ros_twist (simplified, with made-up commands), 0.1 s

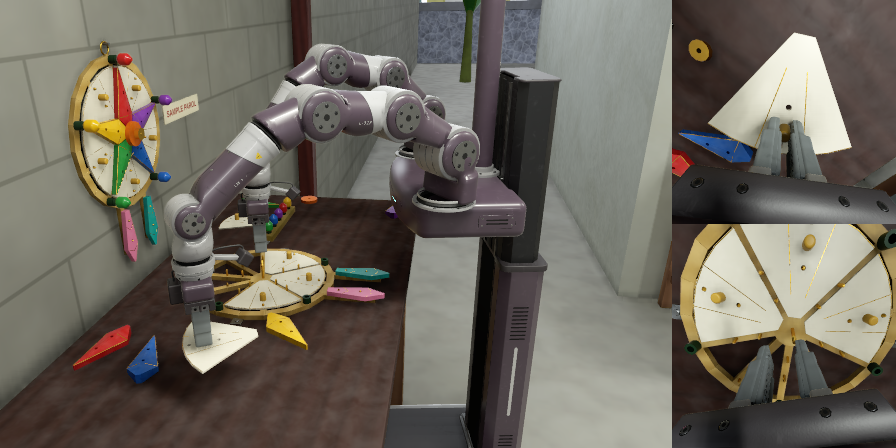R 475 46 97, 0 0 -100, -14 99 0, 28. L 523 449 103, 0 0 -100, -32 95 0, 13. Base. Camera 274 1271 642, 1 -93 -37, -100 -1 -2

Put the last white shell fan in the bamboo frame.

right_twist: {linear: {x: -0.003, y: 0.002, z: 0.002}, angular: {x: 0.00, y: 0.00, z: 0.00}}
right_gripper: {position: 0.028}
left_twist: {linear: {x: -0.003, y: 0.002, z: 0.001}, angular: {x: 0.00, y: 0.00, z: 0.00}}
left_gripper: {position: 0.009}
cmd_vel: {linear: {x: 0.115, y: -0.138}, angular: {z: 0.28}}
